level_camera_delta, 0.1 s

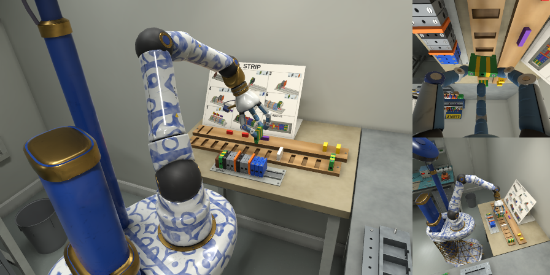R 148 547 949, 41 89 -21, 79 -23 57, 42, tips 0 -33 147, 27 23 146, -16 9 142. Base. Camera 675, -5 51 86, 100 9 0

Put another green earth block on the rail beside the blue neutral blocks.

R506466468500500500485t500513496i489483494m501500500 B500500500
